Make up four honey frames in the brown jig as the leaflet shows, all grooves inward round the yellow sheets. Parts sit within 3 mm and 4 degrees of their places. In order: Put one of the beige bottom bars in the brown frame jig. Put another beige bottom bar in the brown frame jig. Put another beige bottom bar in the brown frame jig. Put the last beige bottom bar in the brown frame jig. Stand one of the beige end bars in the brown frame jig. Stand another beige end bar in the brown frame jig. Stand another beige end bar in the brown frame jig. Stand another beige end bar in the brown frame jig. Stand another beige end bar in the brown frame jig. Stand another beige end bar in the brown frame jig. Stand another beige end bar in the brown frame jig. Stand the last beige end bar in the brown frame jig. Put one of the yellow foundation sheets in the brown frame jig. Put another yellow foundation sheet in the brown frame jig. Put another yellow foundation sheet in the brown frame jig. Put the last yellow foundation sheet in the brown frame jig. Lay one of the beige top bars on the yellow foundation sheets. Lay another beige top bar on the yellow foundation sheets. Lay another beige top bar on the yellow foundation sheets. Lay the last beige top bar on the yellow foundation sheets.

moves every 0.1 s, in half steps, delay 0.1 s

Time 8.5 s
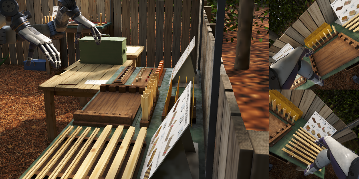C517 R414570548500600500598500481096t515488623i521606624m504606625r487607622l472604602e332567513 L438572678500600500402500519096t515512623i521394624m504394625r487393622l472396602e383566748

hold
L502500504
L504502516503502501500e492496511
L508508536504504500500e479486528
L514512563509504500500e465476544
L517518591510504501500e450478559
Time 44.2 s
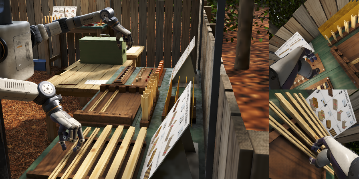C517 R439644522495597475598500481027t515526624i524568625m507568625r490541566l478539560e351570494 L485591740500600500402500518029t515475624i524431625m506431625r490460566l479461560e386563772

R484510495531498486500
R483508493533500482500
R488506495528500485500
hold
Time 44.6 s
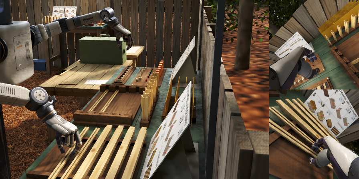C517 R437647522505600495598494481027t515526624i524568625m507568625r490541566l478539560e340569494 L485591739500600500402500518029t515475624i524431625m506431625r490460566l479461560e386563772

R500500500
hold
hold
Rt500504500i500497500m500495500
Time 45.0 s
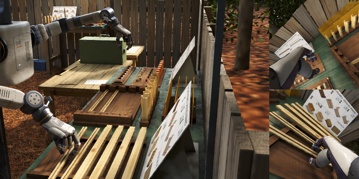C517 R437647522507600499598493481027t515526624i524568625m507568625r490541566l478539560e339569494 L485591740500600500402500518029t515475624i524431625m506431625r490460566l479461560e386563772

hold
R500502500t500504500i500496500m500495500
Rt500504500i500496500m500495500
Rm500495500
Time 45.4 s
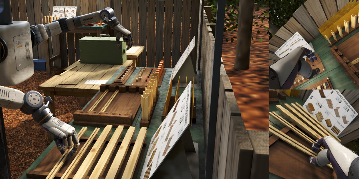C517 R437647522507600498598493481018t515530624i524564625m507563626r490541566l478539560e339569494 L485591740500600500402500518029t515475624i524431625m506431625r490460566l479461560e386563772

Rt500501500i500496500m500499499
Rt500498500i500496500m499500499
Ri499496500
R500500500t501508498i499499499m499495499l501501499
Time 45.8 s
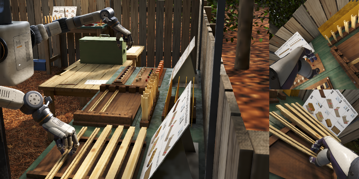C517 R437647522507600499598493481018t515528624i524560625m506562625r490541566l478539560e339569494 L485591740500600500402500518029t515475624i524431625m506431625r490460566l479461560e386563772

Rt502518495i498496498m500491497r500500497l501500497
Rt503525492i499493497m500489496
Rt502521493i499491497l501500497
R500498500r500500497l501500497
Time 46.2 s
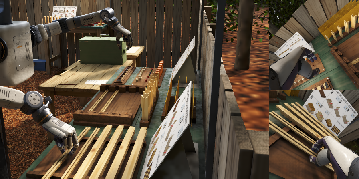C517 R436647522507600499598493481014t516532624i524561625m507561625r490540563l479539557e339569494 L485591740500600500402500518029t515475624i524431625m506431625r490460566l479461560e386563772

R500490504
R501478511r500500497l500500498
R507462526m499489495r500500497l500500498
R511452542
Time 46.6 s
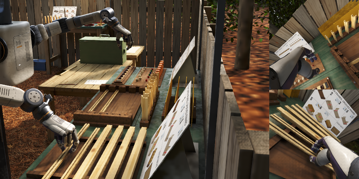C517 R437643524507600499598493481014t516532624i524561625m507561625r491540560l479539554e339569494 L485591739500600500402500518029t515475624i524431625m506431625r490460566l479461560e386563772

R521452568r499501497l500501498
R528462589
R535478602
R537490605e607508508
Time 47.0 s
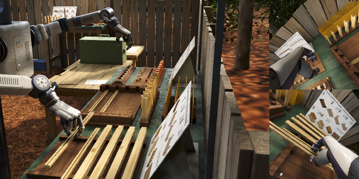C517 R442635540507600499598493481014t516532624i524561625m506561625r490541557l479540552e351570494 L485591740500600500402500518029t515475624i524431625m506431625r490460566l479461560e386563772

R537496605t501519493r500501499l500501499e616506517
R537496605e618504525
R536498608
R538498607
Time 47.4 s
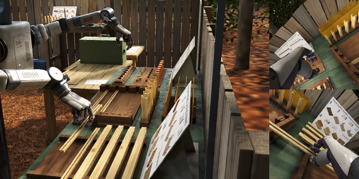C517 R449634562507600499598493481014t515532624i524561625m506561625r490542556l478541551e375571499 L485591740500600500402500518029t515475624i524431625m506431625r490460566l479461560e386562772

R537500605
R538500607
R535500606
R535500606
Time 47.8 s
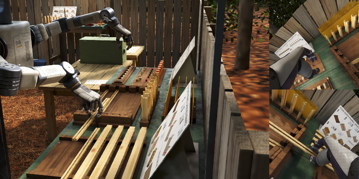C517 R457634584507600498598493481014t515532624i524561625m506561625r490542556l478541551e398575512 L485591740500600500402500518029t515475624i524431625m506431625r490460566l479461560e386562772

R535498606e590504583
R537498605
R537498605499500498500
R536500608
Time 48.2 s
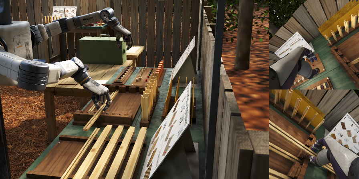C517 R464634605507600498598493481014t515532624i524561625m506561625r490542556l478541551e415576531 L485591740500600500402500518029t515475624i524431625m506431625r490460566l479461560e386563772

R535500606
R535502606
R536502604497500499500t500519494r500501499l500501500
R535502606
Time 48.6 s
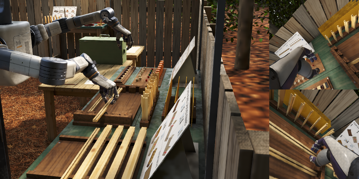C517 R471635627507600497598493481014t515532624i524561625m506561625r490542556l478541551e425578552 L485591740500600500402500518029t515475624i524431625m506431625r490460566l479461560e386563772

R535502606
R536504604498500501500
R532504592
R526502577e506508586
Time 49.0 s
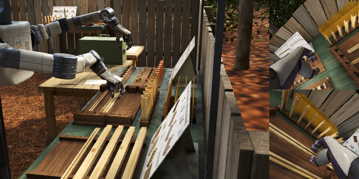C517 R478635648506600496598494481014t514532624i524561625m506561625r490543556l478542551e430578574 L485591740500600500402500518029t515475624i524431625m506431625r490460566l479461560e386563772

R517500552499500498500e501508561
R511500533
R506500515
hold
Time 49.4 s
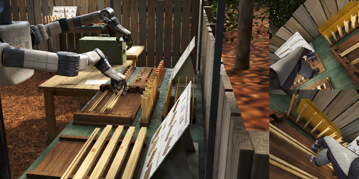C517 R481636656506600495598493481014t514532624i524561625m506561625r490543556l478542551e430579583 L485591740500600500402500518029t515475624i524431625m506431625r490460566l479461560e386563772

R500500500
hold
hold
Ri499492497m499488494l501499502
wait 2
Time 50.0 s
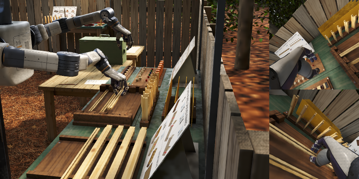C517 R481636656507600495598493481014t514531624i524560625m506560625r490543556l478541552e430579583 L485591740500600500402500518029t515475624i524431625m506431625r490460566l479461560e386563772

Rt501520493i498493498m500489495l501498501
hold
hold
hold
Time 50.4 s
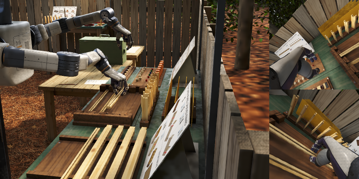C517 R481636656507600495598493481014t514532624i523560625m507560625r490543556l479539553e430579583 L485591740500600500402500518029t515475624i524431625m506431625r490460566l479461560e386563772

hold
hold
R500502500502500504500
R499508498503498505500
R499516498503498505500
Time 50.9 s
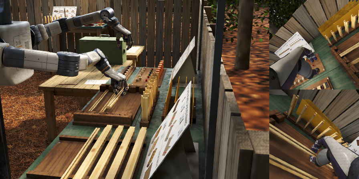C517 R481636656505600496598494481014t514532624i523560625m507560625r490543556l479539553e430580582 L485591740500600500402500518029t515475624i524431625m506431625r490460566l479461560e386563772

R499522498502498504500
R499524503503500501500
R500524504504500500500
R499528503506500499500
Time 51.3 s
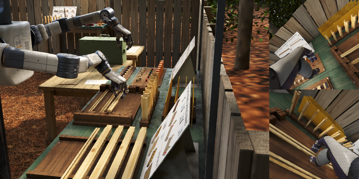C517 R480641656503600498598496482014t514532624i523560625m507560625r490543556l479539553e429582582 L485591740500600500402500518029t515475624i524431625m506431625r490460566l479461560e386563772

R501534497
R499534498e494526497
R500528500e493528499
R500516500e494524501
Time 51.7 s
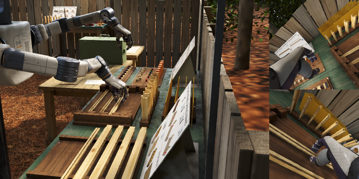C517 R480647656503600500598497482014t514532624i523561625m507560625r490543556l479539553e428587582 L485591740500600500402500518029t515475624i524431625m506431625r490460566l479461560e386563772

Re497508499
hold
hold
hold
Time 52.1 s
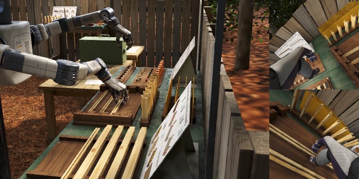C517 R480648656504600500598497482014t514532624i523561625m507560625r490543556l479539553e428588582 L485591740500600500402500518029t515475624i524431625m506431625r490460566l479461560e386563772

R500502500t500510497i499496499m500494498l500499501
Rt501500500i500499500m500499500l500500501
Rt500498500i500502500m500502500l500501500
R500500500t500496500i500504500m500504500l500501500
R500490500t500495500i500506500m500506500r500499502l501500501
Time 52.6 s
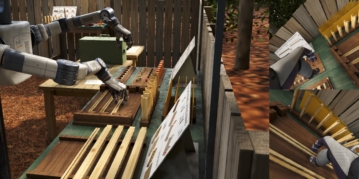C517 R480648656503600500598497482018t515530624i523563625m507563625r490543556l478540553e428588582 L485591740500600500402500518029t515475624i524431625m506431625r490460566l479461560e386563772

R499478498t500494500i500505500m500506500r500498506l500500503
R495464482498500501500t500497500m500503500r500499504
R490458460496500500500r500497504l500500503
R484462429492500502500t500501500r500499505l500500503
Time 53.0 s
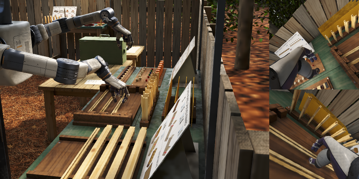C517 R480643654503600499598497482028t515525624i523568625m507568625r490541560l478540556e429584578 L485591740500600500402500518029t515475624i524431625m506431625r490460566l479461560e386563772

R479474407490500503500l501500502
R478482396488500504500l501500502
R476486393487500505500r500500502e486484412
R475486395487500505500r500500501e481488415
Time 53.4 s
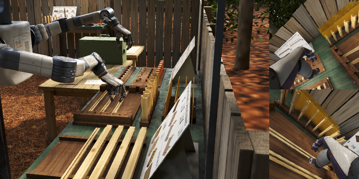C517 R476638635502600492598497482027t515526624i523568625m507568625r490540565l479539559e428580561 L485591739500600500402500518029t515475624i524431625m506431625r490460566l479461560e386563772

R474488393487502505500
R475490395488502502500
R476492393488500502500
R476494393487500505500
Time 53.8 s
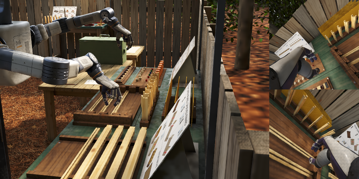C517 R470635613500599484598497482027t515526624i523568625m507568625r490540566l479539559e422576543 L485591740500600500402500518029t515475624i524431625m506431625r490460566l479461560e386563772

R475496395487500505500
R475498395487500505500
R477498394488500504500
R476502393488502504500
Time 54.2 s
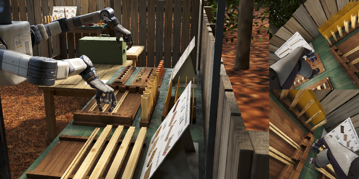C517 R465634588497597474598498482027t515526624i523568625m507568625r490540566l479539559e413573528 L485591740500600500402500518029t515475624i524431625m506431625r490460566l479461560e386563772

R476504393486502503500
R474506393486500503500
R474508393487500505500
R474510393488500504500
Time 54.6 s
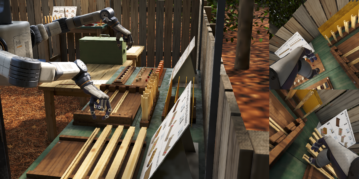C517 R460635569495594467598498482027t515526624i523568625m507568625r490540566l479539559e401570514 L485591740500600500402500518029t515475624i524431625m506431625r490460566l479461560e386563772

R477512394488500502500
R476512393488500502500
R475512395488500504500
R475512395488500504500
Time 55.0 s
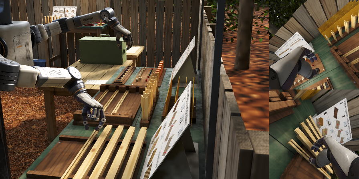C517 R455638544493591458598499482027t515526624i523568625m507568625r490540566l479539559e386569504 L485591740500600500402500518029t515475624i524431625m506431625r490460566l479461560e386563772

R476512397488500502500
R478512409488502502500
R481510424490502503500
R487506446494500501500
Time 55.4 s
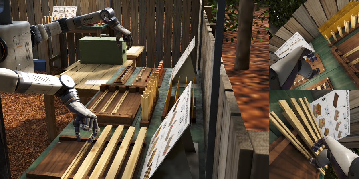C517 R451640527491587452598500481027t515526624i523568625m507568625r490540566l479539559e373569499 L485591739500600500402500518029t515475624i524431625m506431625r490460566l479461560e386563772

R492504464496500500500
R496502484
hold
hold
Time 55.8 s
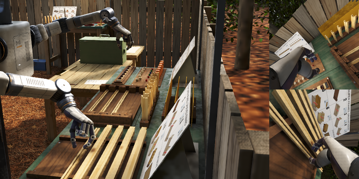C517 R449640520491586449598500481027t515526624i523568625m507568625r490540566l479539559e370569498 L485591740500600500402500518029t515475624i524431625m506431625r490460566l479461560e386563772

R500500500
R500500500
R500504500
R498514501
R498520501
